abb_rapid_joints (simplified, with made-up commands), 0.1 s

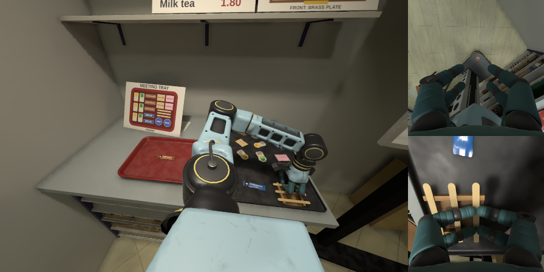R joints 95 88 96 109 93 80 73, -240 -452 809, 0 0 -100, 0 -100 0, 0, tips 19 -8 109, 19 9 109, -19 9 109, -19 -8 109. L joints 27 116 13 133 -44 100 0, 264 288 1070, 0 1 -100, 71 -70 0, 40, tips 19 28 131, 19 -28 131, -19 -28 131, -19 28 131. Torso joints 603. Base. Head -83 37. Camera 60 -87 1318, 10 -79 -60, -99 -12 0
T_ROB_R: MoveAbsJ [95.0,87.6,96.0,108.9,93.4,79.7,73.2], v10, fine, tool0;
T_ROB_R: g_MoveTo 0.3;
T_ROB_R: Set_thumb [18.6,-7.9,109.2];
T_ROB_R: Set_index [18.6,8.6,109.3];
T_ROB_R: Set_middle [-18.6,8.7,109.1];
T_ROB_R: Set_ring [-18.6,-7.9,109.1];
T_ROB_L: MoveAbsJ [26.9,116.1,12.5,133.3,-44.3,100.3,-0.3], v10, fine, tool0;
T_ROB_L: g_MoveTo 39.6;
T_ROB_L: Set_thumb [18.6,27.8,131.3];
T_ROB_L: Set_index [18.6,-28.0,130.9];
T_ROB_L: Set_middle [-18.6,-28.0,130.9];
T_ROB_L: Set_ring [-18.6,28.0,130.9];
Set_torso [602.8];
Set_base [0.0,0.0,0.0];
Set_head [-83.1,36.8];

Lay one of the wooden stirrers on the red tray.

T_ROB_R: MoveAbsJ [93.9,87.1,94.8,109.4,92.8,81.8,73.3], v50, fine, tool0;
T_ROB_R: g_MoveTo 0.0;
T_ROB_R: Set_thumb [18.6,-6.3,108.1];
T_ROB_R: Set_index [18.6,4.8,106.8];
T_ROB_R: Set_middle [-18.6,5.7,106.8];
T_ROB_R: Set_ring [-18.6,-4.8,106.7];
T_ROB_L: g_MoveTo 39.8;
T_ROB_L: Set_thumb [18.6,28.0,131.3];
T_ROB_L: Set_index [18.6,-28.3,131.5];
T_ROB_L: Set_middle [-18.6,-28.2,131.5];
T_ROB_L: Set_ring [-18.6,28.2,131.5];
Set_base [0.0,-0.1,0.0];
